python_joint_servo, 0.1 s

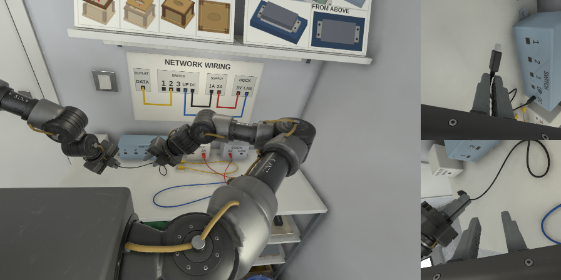R joints 93 48 -97 123 -43 -10 -12, 519 -133 153, 34 60 -73, -1 -77 -63, 31. L joints 107 5 -124 106 -46 -24 64, 571 14 86, 50 -21 -84, 68 -50 53, 5. Torso joints 685. Base. Camera -46 -238 654, 81 -15 -57, -11 -99 11
right.servo_j([1.627, 0.843, -1.690, 2.150, -0.746, -0.179, -0.208])
right.gripper.move(0.031)
left.servo_j([1.867, 0.083, -2.160, 1.853, -0.811, -0.421, 1.112])
left.gripper.move(0.005)
torso.move(0.685)
base.move(0.000, 0.000, 0.000)

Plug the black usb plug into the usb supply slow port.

right.servo_j([1.594, 0.853, -1.685, 2.147, -0.699, -0.204, -0.240])
left.servo_j([1.817, 0.204, -2.150, 1.959, -0.483, -0.518, 0.629])
left.gripper.move(0.000)
